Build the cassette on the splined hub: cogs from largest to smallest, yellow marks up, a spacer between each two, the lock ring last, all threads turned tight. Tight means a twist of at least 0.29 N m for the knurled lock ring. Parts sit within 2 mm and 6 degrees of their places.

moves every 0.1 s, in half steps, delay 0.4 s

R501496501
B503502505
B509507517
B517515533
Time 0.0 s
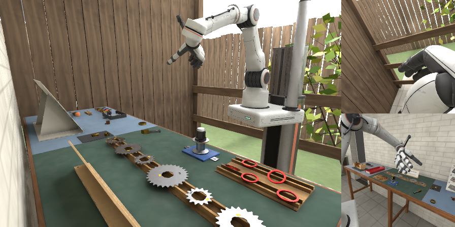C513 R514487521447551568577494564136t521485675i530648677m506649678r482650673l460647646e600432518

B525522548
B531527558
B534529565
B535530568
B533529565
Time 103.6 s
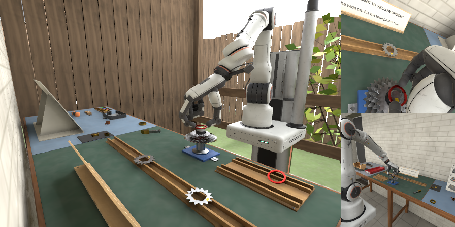C513 R526551411500600500401500489020t524538655i524596656m509564592r486560582l470559575e613441497

R499510501
R500504503t500503499i501497499l500500499
Rt500501500i500499500l500500499
Rt500499500i500501500l500500501
Rt500498500i500502500l500500501
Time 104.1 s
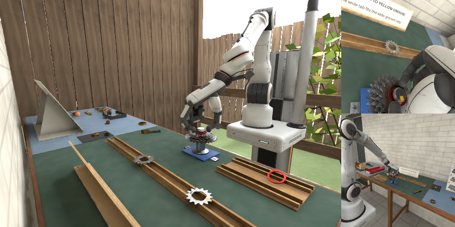C513 R526555411500600500401500489020t524538655i524596656m509564592r486560582l470559575e612442495

Rt500497500i500503500
Rt499495500i499504500m500499506r500499503l501498503
Rm500498509r500500505l501498504
Rm500499510r500499506l500499503
Rm499500507r500500505l500500502
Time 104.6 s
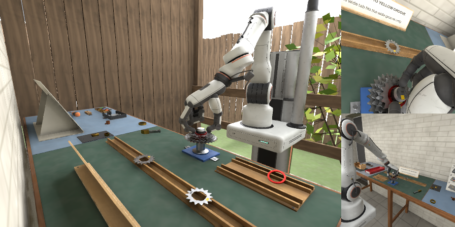C513 R526556411500600499401500489022t524537655i524598656m509564592r486560582l469559575e612442495

Rm499500504l500500502
R500496500m500500503r500500503l501500502
R500486500r500500503l500500502
R500474503m500500501r500499502l500500502
R500460503r500499502l500500502
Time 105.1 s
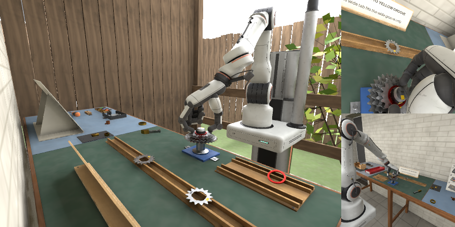C513 R526556411500600499401500489028t523532655i523601657m509562603r486559589l469557579e612442495

R501456501l501500502
R501470501r500499501
R499488501l501499501
hold
Rl500499501
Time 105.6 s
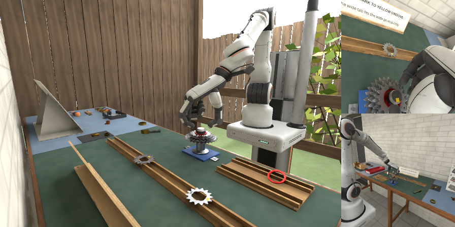C513 R526550411500600499401500489028t523532655i523601657m509562605r486558593l469557582e613441497

hold
Rt500497505i500505507m500500506
Rt500485516i502520518m499504529
Rt500467521i506536520m498535559
Rt500462514i506534512m500567561
Rt500470504i508523502m502579538
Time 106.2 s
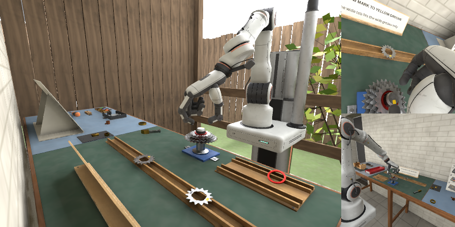C513 R526547411500600499401500489028t523532655i523601657m509562606r486557594l469556584e614441498

Rt498485499i506509499m502545514
Rt498493499i504505499m501524501
Rm500509499
hold
R501496501499498499500t500504501i500494501m500498499
